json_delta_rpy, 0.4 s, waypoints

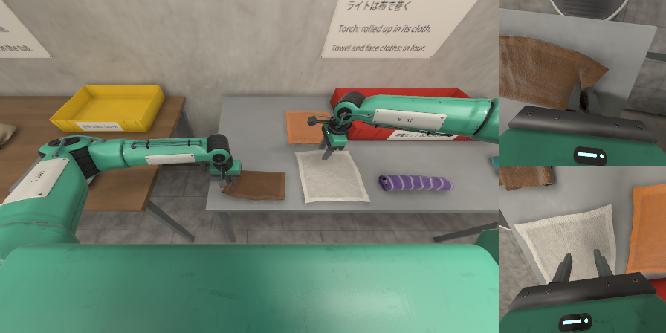R 557 -298 110, 0 1 -100, 100 0 0, 43. L 474 78 20, 0 -11 -99, 7 99 -11, 11. Base. Head 0 55. Camera 127 -1 626, 57 0 -82, 0 -100 0

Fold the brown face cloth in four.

{"right": {"position": {"x": 0.2, "y": -0.2, "z": -0.2}}, "left": {"position": {"x": -2.1, "y": -30.9, "z": 36.8}, "rotation": {"roll": 4.7, "pitch": -0.3, "yaw": -0.1}, "grip": 0.07}}
